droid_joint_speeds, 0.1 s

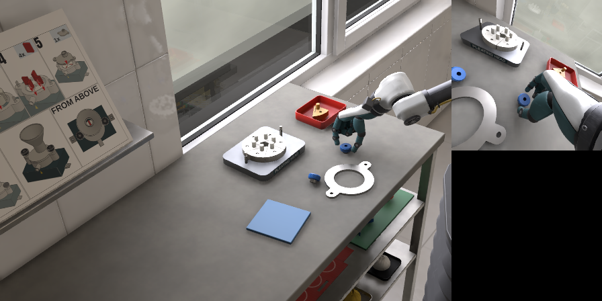R joints -33 63 108 22 -36 73, 370 -464 26, 12 21 -97, 88 -48 1, 25, tips 15 19 124, 15 74 125, 7 44 73, -10 41 63, -22 40 57. Torso joints 448. Base. Camera 272 897 972, 26 -78 -57, -96 -26 -8

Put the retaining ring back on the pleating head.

[0.24, -0.21, 0.38, -0.22, -0.98, -0.34, 0.74, 0.000, 0.000, 0.000, 0.000, 0.000, 0.000, 0.000, 0.000, 0.000, 0.000, 0.002, 0.010, 0.000, 0.000, 0.000, 0.000, 0.000, 0.000, 0.00]
